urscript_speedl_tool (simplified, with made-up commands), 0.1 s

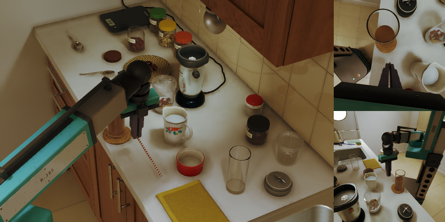R -81 1207 1350, -5 99 12, 89 -1 46, 5. Camera 2192, 1 64 77, 100 -2 0

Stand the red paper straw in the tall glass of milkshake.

speedl(in_tool([0.027, 0.002, -0.170, -0.02, 0.73, 0.00]), a=5)
rq_move(241)
